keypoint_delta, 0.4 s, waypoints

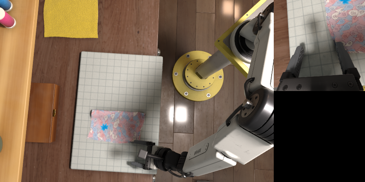R 4 847 -109, -77 63 9, 13 2 99, 60. Camera 896, 1 99 12, 100 -1 0

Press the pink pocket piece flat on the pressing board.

R521432520500499500502502499
